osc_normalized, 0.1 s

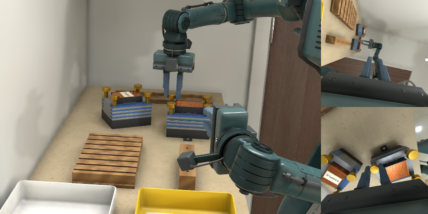R 388 -328 99, 0 0 -100, -94 35 0, 24. L 411 212 219, 9 -100 1, 1 1 100, 17. Base. Camera 646 1118 553, -15 -94 -32, -99 14 5

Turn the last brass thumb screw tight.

[0.000, 0.000, 0.012, 0.000, 0.000, 0.000, 0.75, 0.000, 0.000, 0.000, 0.000, 0.000, 0.000, 0.69, 0.000, 0.000, 0.000]
